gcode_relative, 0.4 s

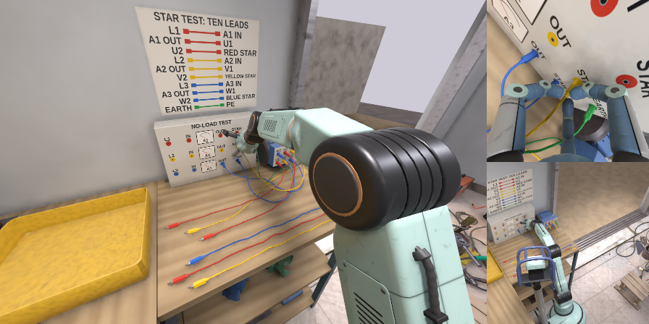R 706 -78 984, 74 1 -67, 34 -86 37, 12, tips 0 -16 132, 10 6 130, -12 7 132. Base. Head -24 30. Camera 100 173 1307, 79 -35 -51, -41 -91 0

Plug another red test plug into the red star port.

G91 G1 X-21.8 Y3.5 Z11.9 A0.2 B0.4 C2.5 S19.7
M100 (index) 1.1 0.5 -0.4
M100 (middle) -0.9 0.8 0.1
